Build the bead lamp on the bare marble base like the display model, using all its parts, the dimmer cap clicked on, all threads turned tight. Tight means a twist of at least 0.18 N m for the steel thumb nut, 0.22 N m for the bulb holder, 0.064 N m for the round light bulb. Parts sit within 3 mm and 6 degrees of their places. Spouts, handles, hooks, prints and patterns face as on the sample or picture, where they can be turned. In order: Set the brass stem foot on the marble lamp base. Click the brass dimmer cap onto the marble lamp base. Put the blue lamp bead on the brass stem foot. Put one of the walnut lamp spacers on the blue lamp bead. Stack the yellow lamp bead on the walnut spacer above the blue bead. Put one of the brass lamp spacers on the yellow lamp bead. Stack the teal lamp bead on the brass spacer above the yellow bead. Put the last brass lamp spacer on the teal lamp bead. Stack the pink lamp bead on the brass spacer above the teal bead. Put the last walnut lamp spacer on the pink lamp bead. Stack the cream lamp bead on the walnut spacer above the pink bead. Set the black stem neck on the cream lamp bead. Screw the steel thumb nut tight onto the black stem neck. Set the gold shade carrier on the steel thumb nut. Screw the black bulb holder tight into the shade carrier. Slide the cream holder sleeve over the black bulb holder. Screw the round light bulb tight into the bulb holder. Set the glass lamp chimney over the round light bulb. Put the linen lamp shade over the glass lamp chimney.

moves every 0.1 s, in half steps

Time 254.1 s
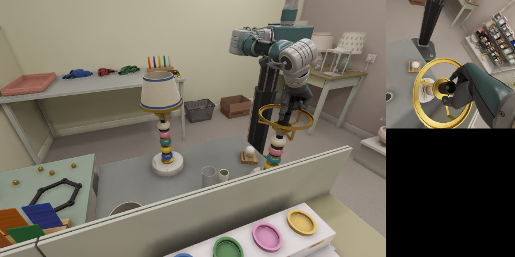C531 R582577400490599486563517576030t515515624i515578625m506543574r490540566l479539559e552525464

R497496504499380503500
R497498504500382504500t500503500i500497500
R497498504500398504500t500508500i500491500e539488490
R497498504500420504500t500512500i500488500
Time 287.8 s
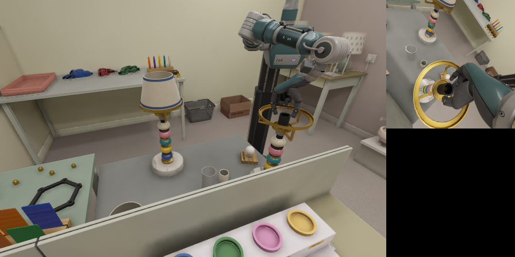C531 R579573400512598487433518572031t515515624i515579625m507544574r490540566l478540559e561511463

R414444515502476504500e450464529
R388464522502466504500e427474538
R376496529504460505500e416488546
R378530533503460505500e414502547
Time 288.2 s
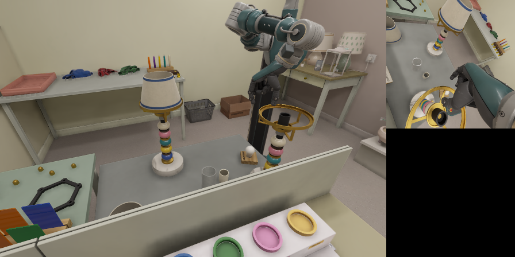C531 R561565403512599490421516559035t515512624i515582625m507544574r490540566l479539560e546505472

R395564536503462505500e418516547
R414588538502464504500e427528542
R430604539502466504500
R441614538500468504500e441558534
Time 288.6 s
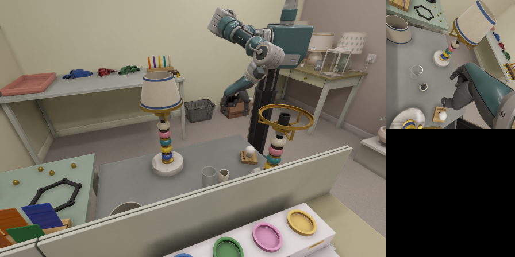C531 R538582411511599496406512533035t515512624i515582625m507544574r490540566l479539560e530510481

R451620537500470504500e447572528
R459626535500472504500e455580526
R467626532500470504500
R475630530500468504500e476576519
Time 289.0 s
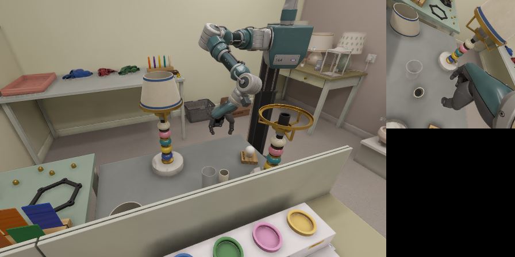C531 R529605418509600498402509515036t515512624i515582625m507544574r490540566l479539560e521524487

R483628524498464505500
R492632520497460504500
R507614505497454504500e503566501
R525586488496448506500e509556496
